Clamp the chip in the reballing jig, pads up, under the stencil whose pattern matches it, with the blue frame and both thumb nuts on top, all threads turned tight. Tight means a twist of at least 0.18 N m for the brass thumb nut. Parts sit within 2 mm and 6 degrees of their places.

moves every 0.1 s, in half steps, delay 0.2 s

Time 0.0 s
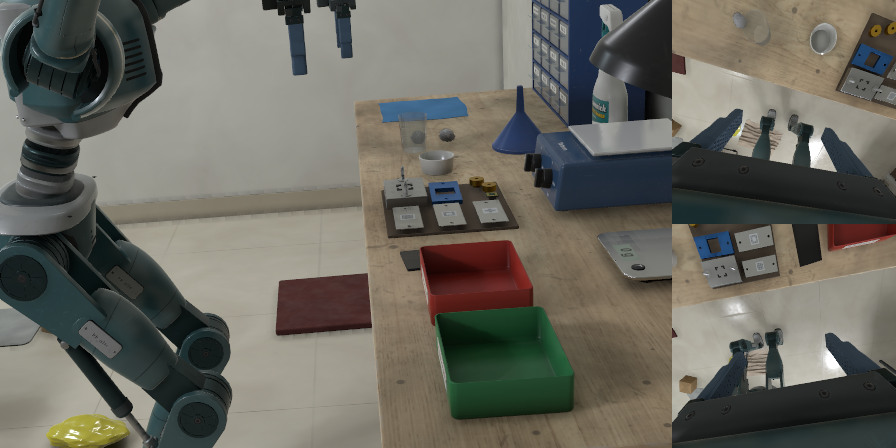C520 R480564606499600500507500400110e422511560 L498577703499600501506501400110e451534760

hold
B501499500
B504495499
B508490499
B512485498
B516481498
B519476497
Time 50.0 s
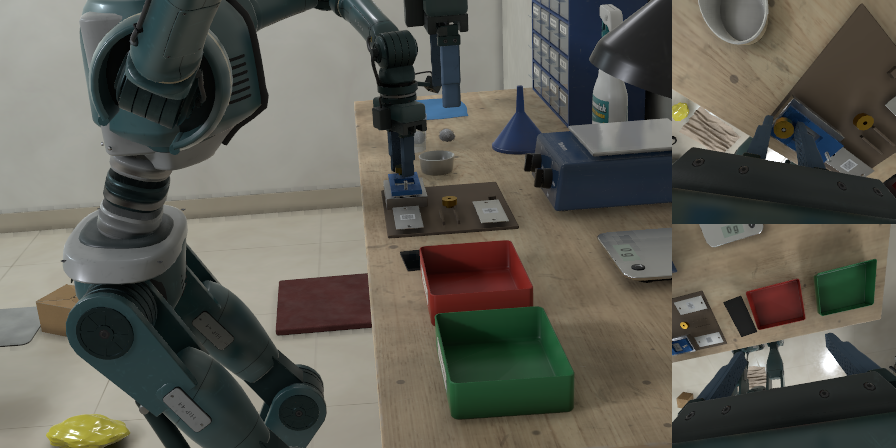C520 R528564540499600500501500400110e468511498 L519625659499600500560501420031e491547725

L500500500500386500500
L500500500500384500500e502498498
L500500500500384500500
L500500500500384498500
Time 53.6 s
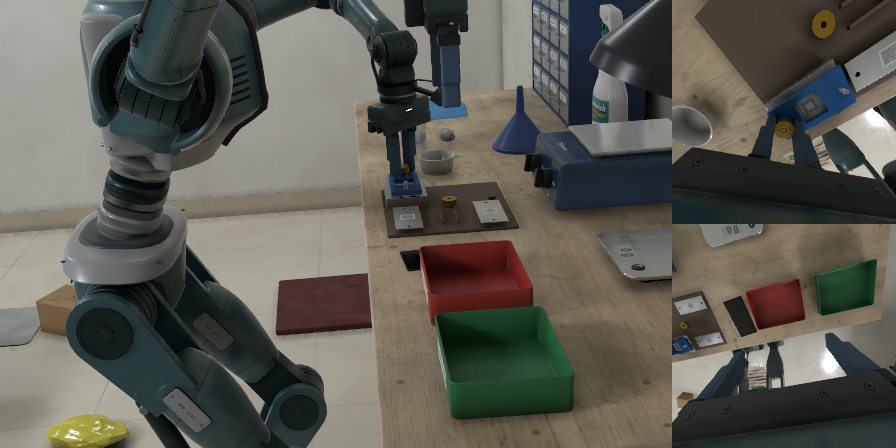C520 R528564540499600500501500400110e468511498 L519625659499600500417500444025e491546724

hold
L500500500500502500510
hold
hold
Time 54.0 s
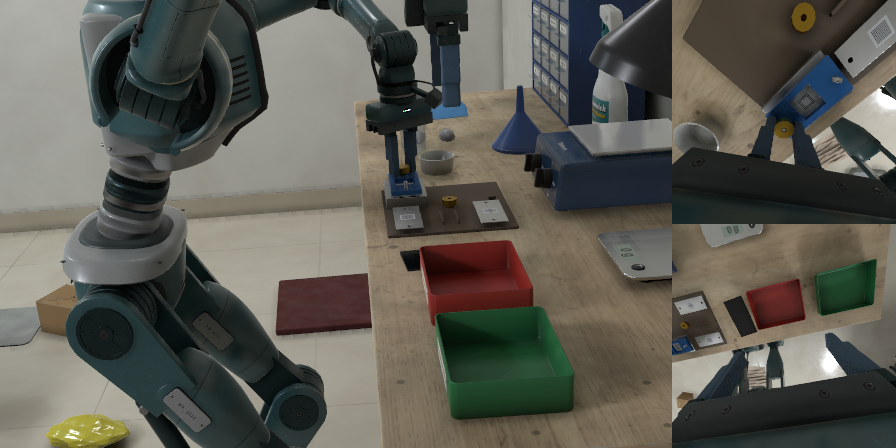C520 R528564541499600500501500400110e468511498 L519625659500600500415500448024e491546724

hold
L500498500
L505484493
L507470486500496500500
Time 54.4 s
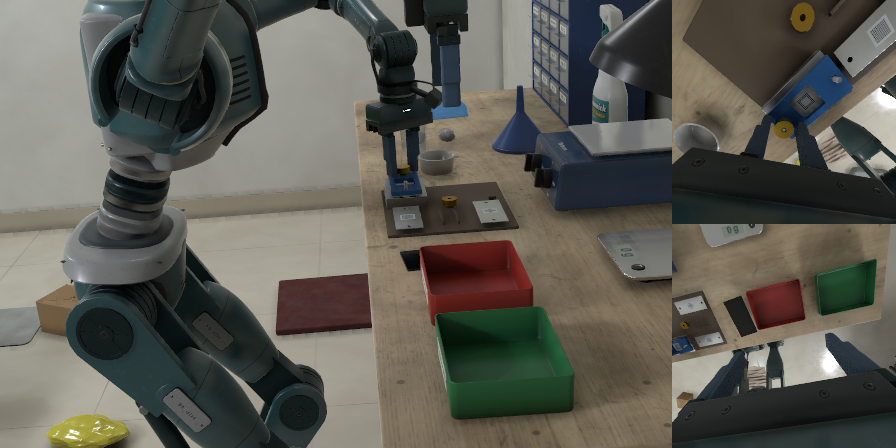C520 R528564540499600500501500400110e468511498 L519625659500600500414500448034e491546724

L513474483500470500500
L514486479500440500500e517488480
L518498476500414500500e522490475
L520500469500398500500e527496470
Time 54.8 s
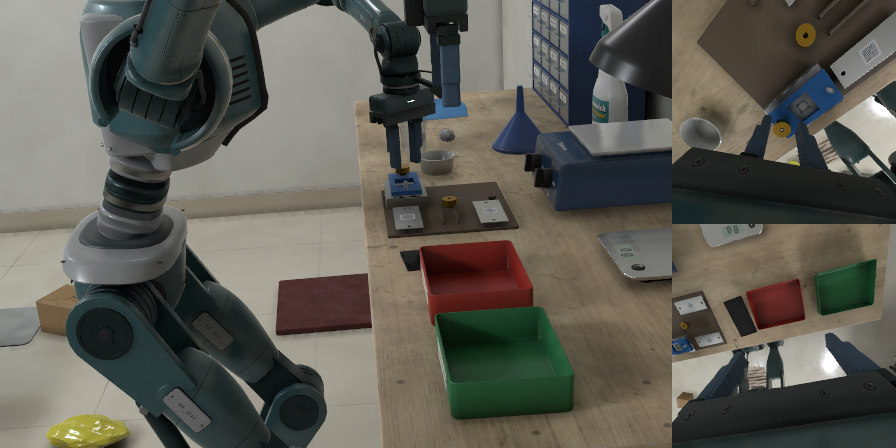C520 R528564541499600500501500400110e468511498 L522620655500600500433500426034e493544722

L524502465500390500500e529494464
L527502460500388500500
L529500460500390498500
L527500460498390498500
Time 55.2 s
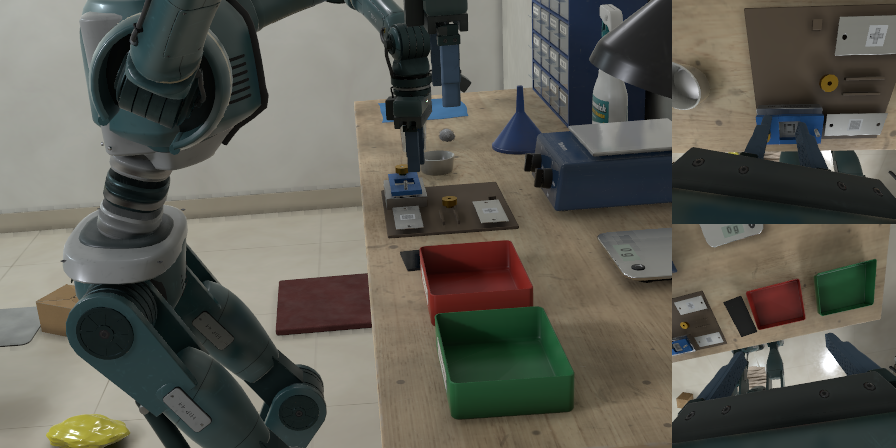C520 R528564540499600500501500400110e468511498 L527620649500600501495501400034e500543714

L527502460498390498500e523496463
L527502460498390500500e524494457
L522502467500390500500e519494464
L517502474500394500500e515496471
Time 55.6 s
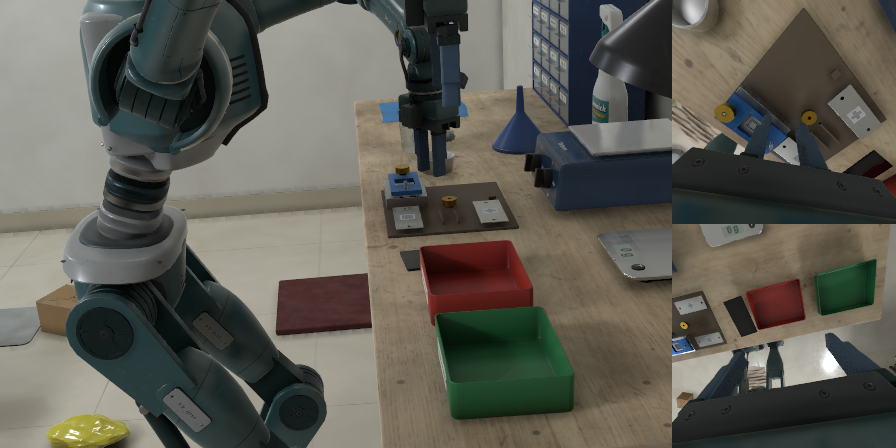C520 R528564541499600500501500400110e468511498 L533621640500600501568501427034e505542706

L516506476500398500500e513498473
L516512478498406500500e511502475
L511522484500418500500
L506528489500432500500
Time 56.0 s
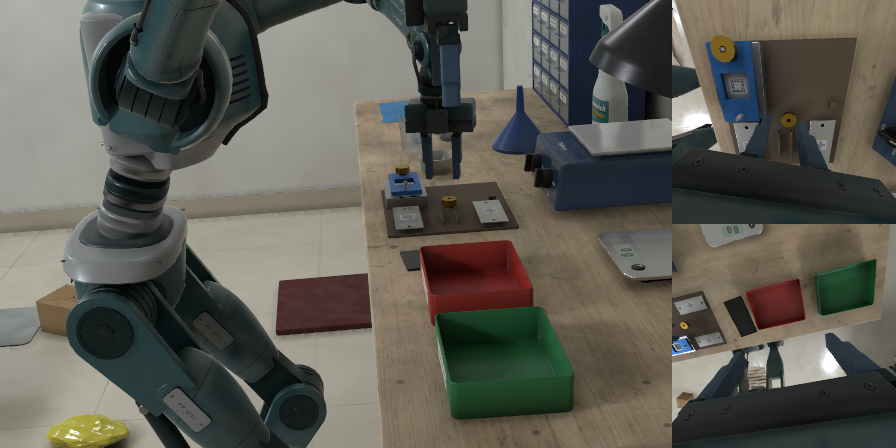C520 R528564540499600500501500400110e468511498 L537623635499600501600501499034e508542699

L503520493500460498500
L502508498500486498500
L500500500500498500500
hold
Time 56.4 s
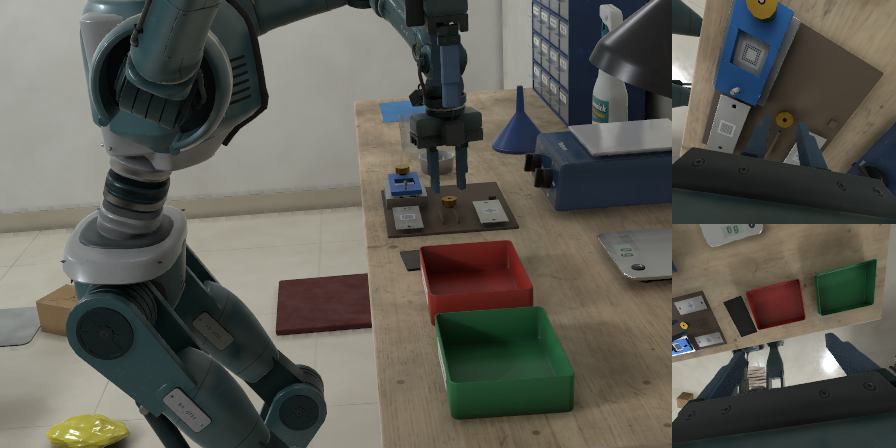C520 R528564540499600500501500400110e468511498 L537626633500600501597500523034e509544697

hold
L500510502
L502520502498498500500
L502524502
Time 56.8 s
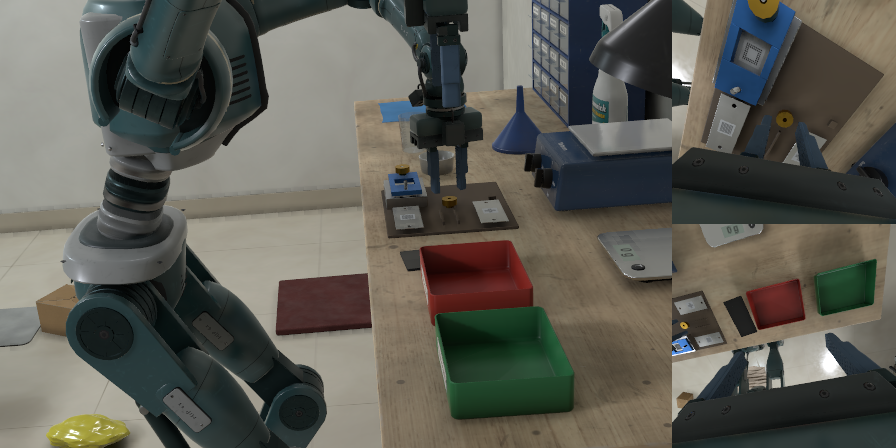C520 R528564540499600500501500400110e468511498 L537626633499600501597500523034e509544697

L500524502
L500522500
L500518500500500500487
L500510500
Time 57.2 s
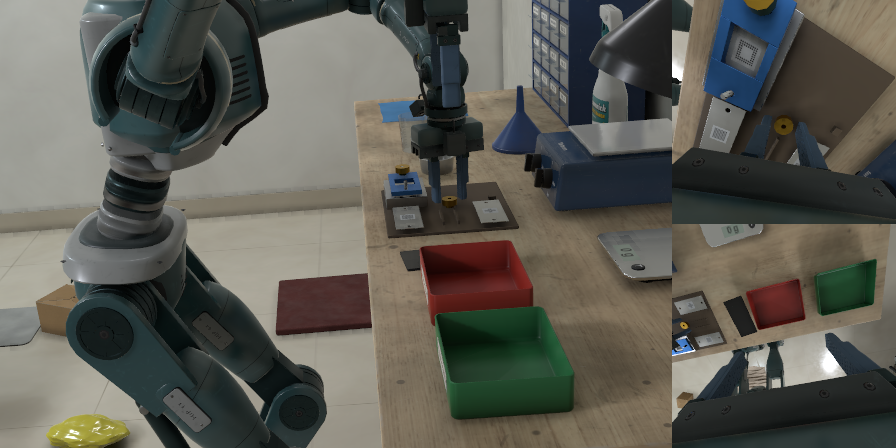C520 R528564540499600500501500400110e468511498 L537632634499600500597501524034e510547697

hold
hold
L500498500
L498480498500500500495
L496460499
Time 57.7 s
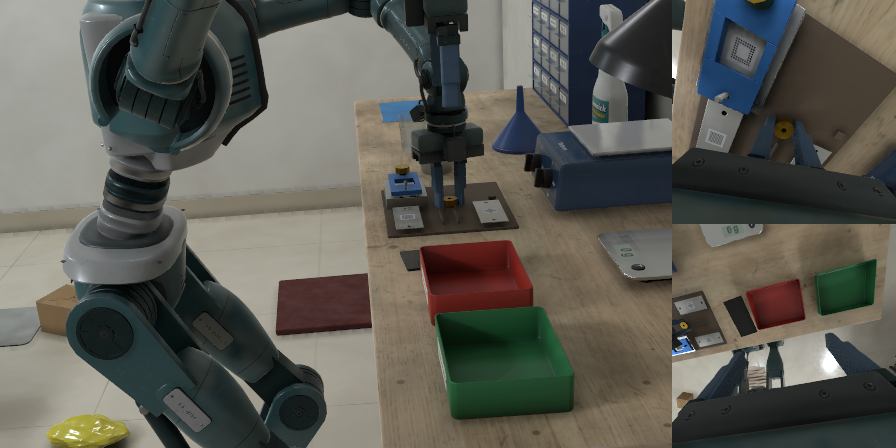C520 R528564540499600500501500400110e468511498 L537633634499600500597501524025e510548697

L485452499500490498500
L478456500500476500500
L476470501500442500500
L482482500500408500500e494474501
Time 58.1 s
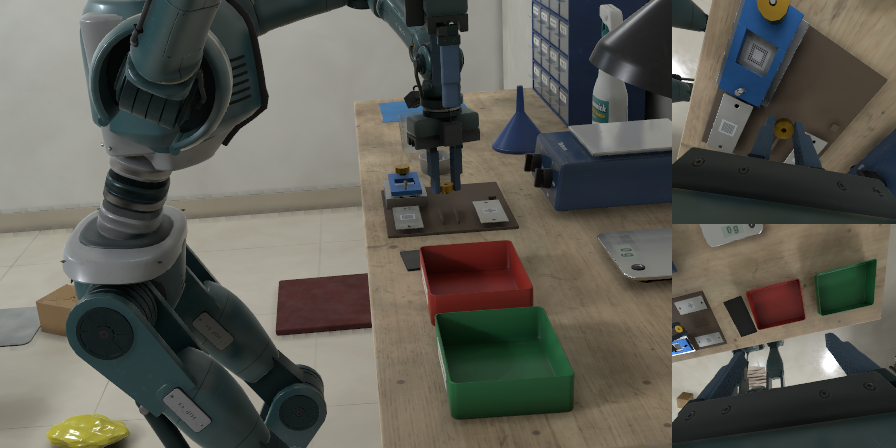C520 R528564540499600500501500400110e468511498 L535624634500600500595500532025e508543699

L482490500500390502500e497476495
L481490498500384502500e497478495
L475492499500384500500e495480497
L471490500500384500500e494478499
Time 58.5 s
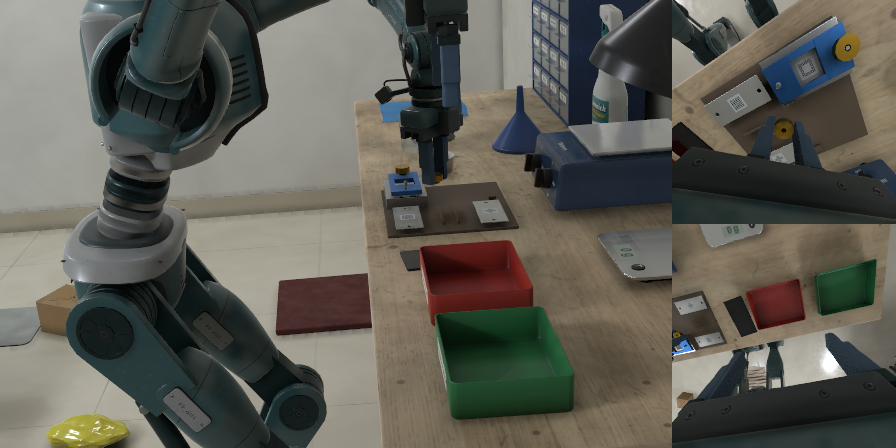C520 R528564540499600500501500400110e468511498 L531621633499600500550500587025e507538699

L467490500500384500500e492476502
L467490500500384500500e492474500
L471492500500386502500
L477492498500390502500
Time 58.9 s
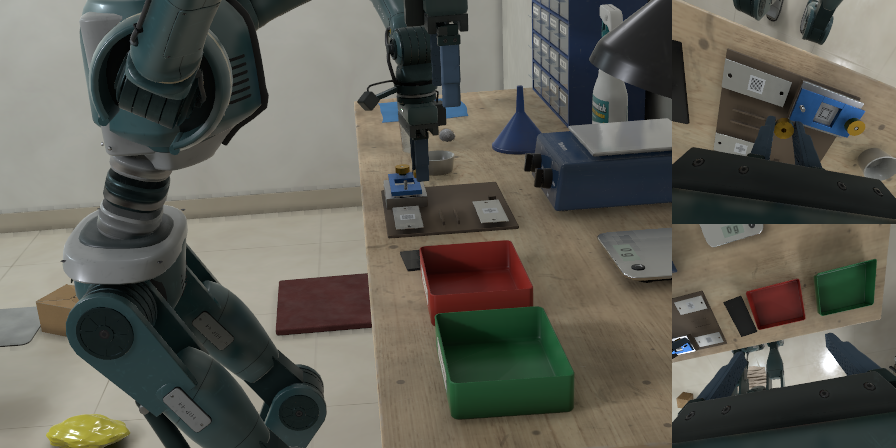C520 R528564540499600500501500400110e468511498 L524619633500600501469499595025e506533699

L484494499500406500500
L488498502500422500500
L491504508500420500500
L492508512500418502500e494488501
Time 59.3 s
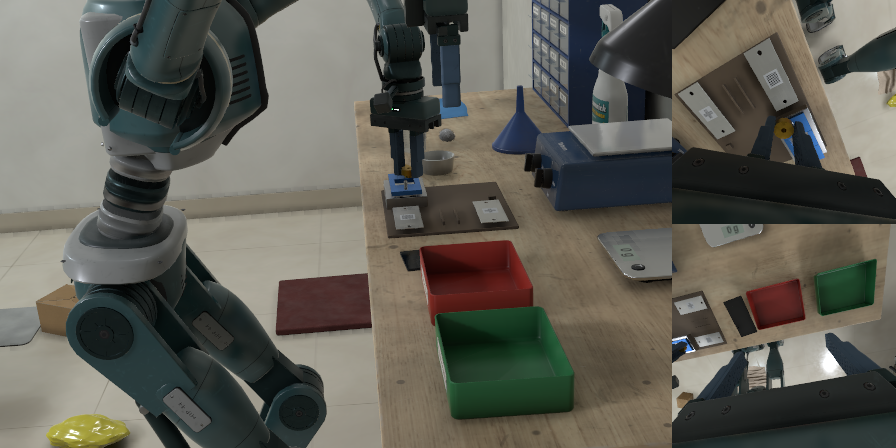C520 R528564540499600500501500400110e468511498 L520618633500600501415499553025e505529699

L494506509500444500500
L496502503500478500500
L500500500
hold
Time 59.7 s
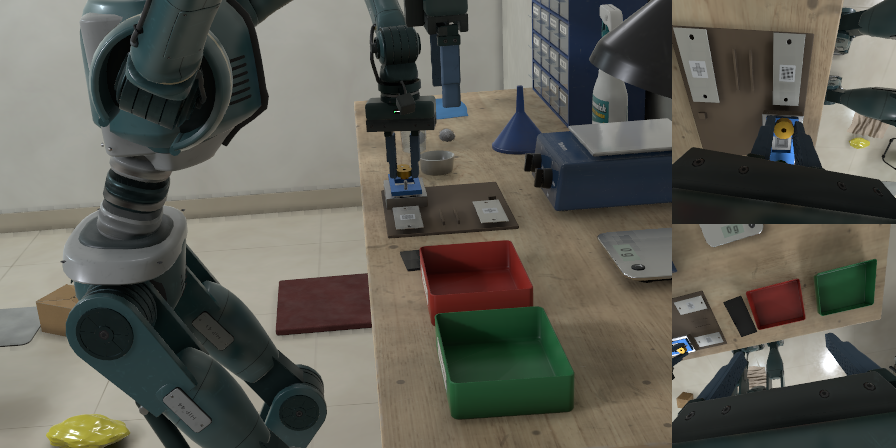C520 R528564540499600500501500400110e468511498 L519619635499600501401499516025e504528699

L500500502500500500500
L500504508498496500500
L501506516498494500500
L503506516
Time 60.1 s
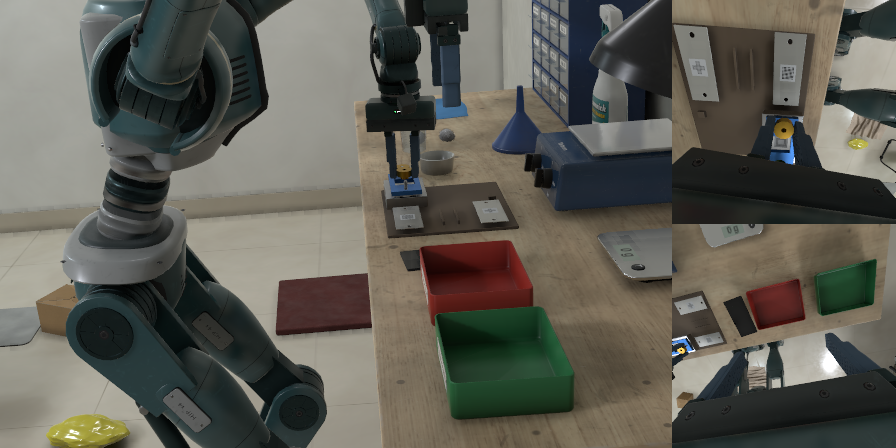C520 R528564540499600500501500400110e468511498 L519619636499600501401499515025e504528699

L502506510
L501506504
L500506502
L500508500
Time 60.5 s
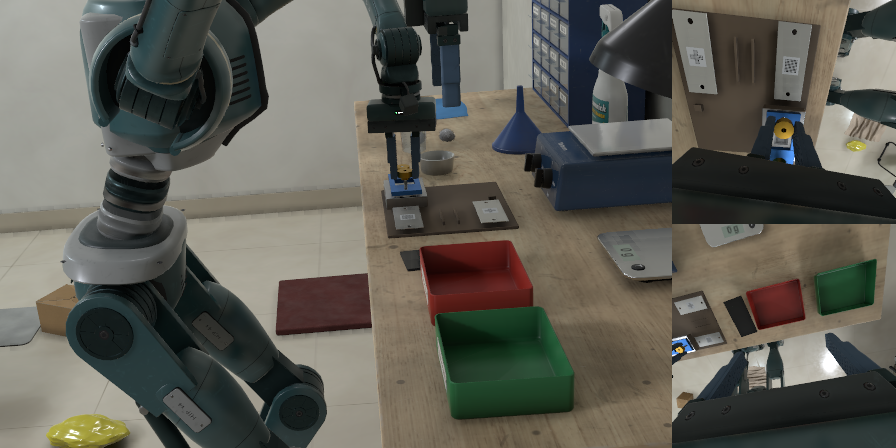C520 R528564540499600500501500400110e468511498 L520621638499600500401499514025e503529701

L500512500
L500514500
L500512500
L500508500
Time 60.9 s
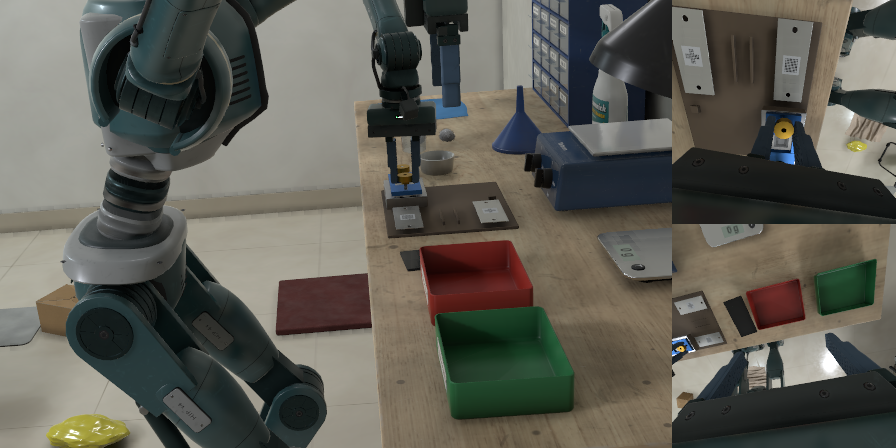C520 R528564540499600500501500400110e468511498 L520623638499600500401499514025e504530701

hold
hold
L500502500500548500500
L500502500500598498500
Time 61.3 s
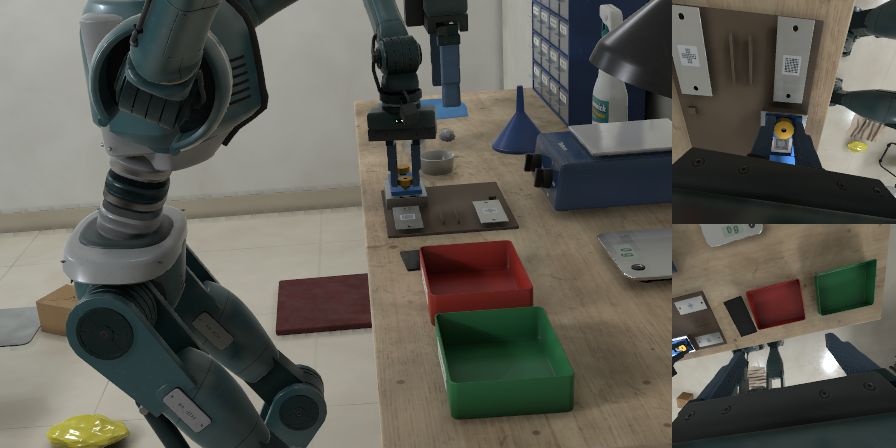C520 R528564540499600500501500400110e468511498 L520624638499600500401499514025e504531701

L500502500500622498500e501510506
L500502500500624498500
L500502500500624498500
L500502502500622498500
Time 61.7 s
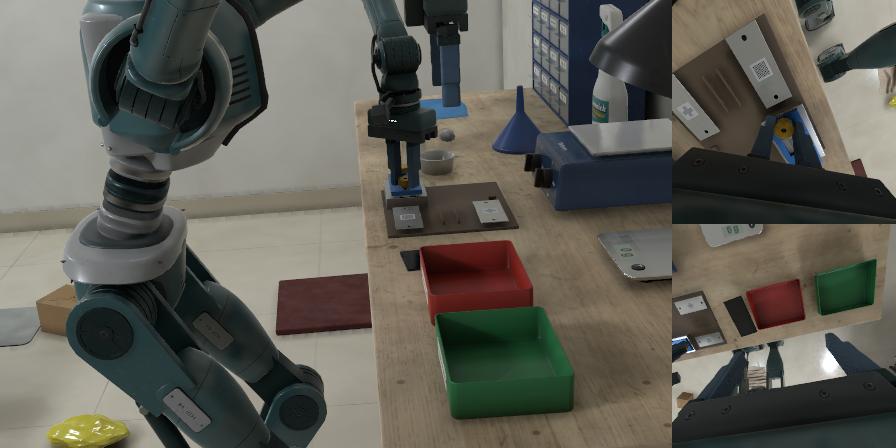C520 R528564540499600500501500400110e468511498 L519624638499600500439499579025e504533702

L502502500500624500500e501508506
L502502500500624500500
L502502500500624498500
L502502500498624498500
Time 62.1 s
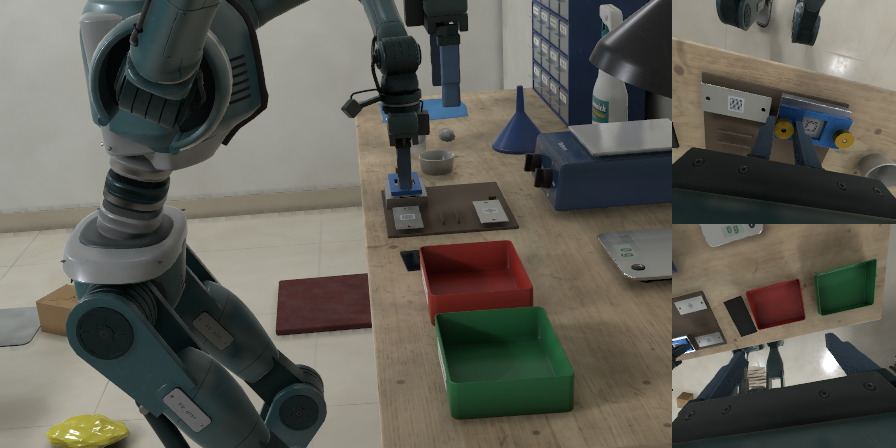C520 R528564541499600500501500400110e468511498 L519624638499600500523500597025e504535703

L502502500498624498500e499506504
L502502500500624498500
L502500500500624498500
L502500500500624500500
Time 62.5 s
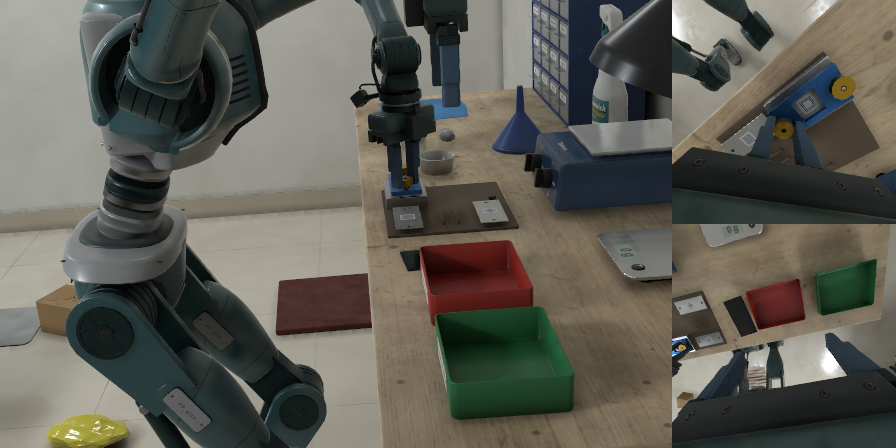C520 R528564540499600500501500400110e468511498 L519624638499600500590501544025e504537704

L502500500500622500500e500506502
L502500498500622498500
L502500498500624498500
L500500498500624498500e500506502
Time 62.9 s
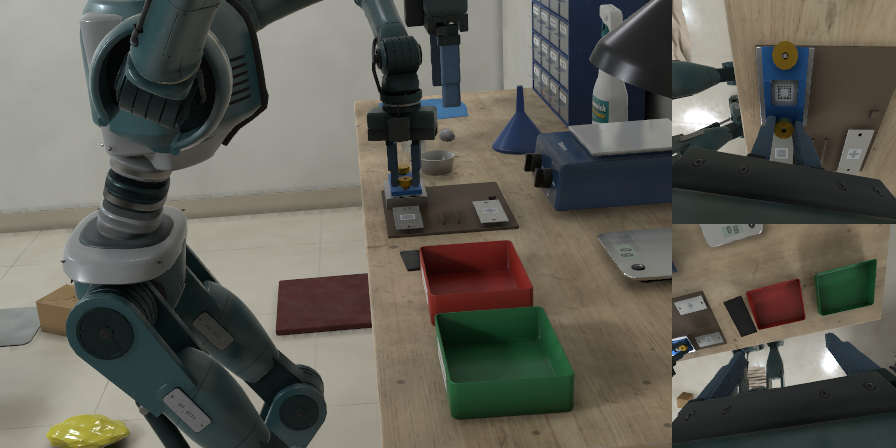C520 R528564540499600500501500400110e468511498 L520624638499600500591501458025e504538705

L500500498500624500500
L500500498500624500500
L500500500498624500500e500504500
L500500500498622500500
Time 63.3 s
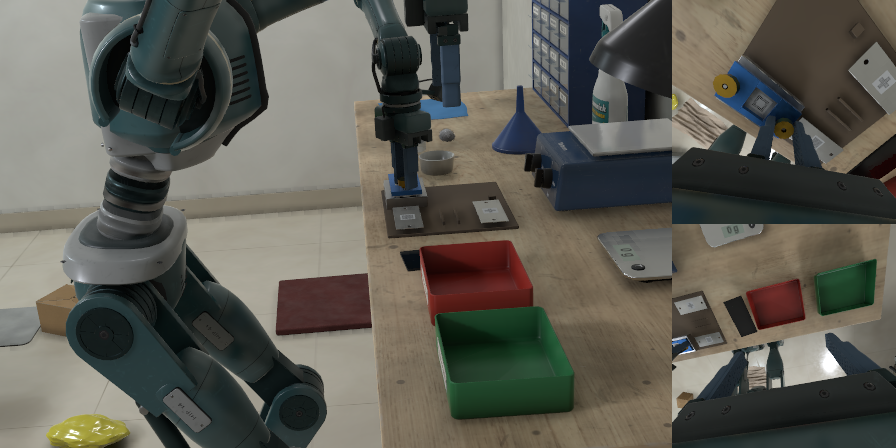C520 R528564541499600500501500400110e468511498 L520624638499600501524501403025e505540706

L500500500500622498500
L500500500500622498500
L500500500500624500500e500502500
L500500500500616500500
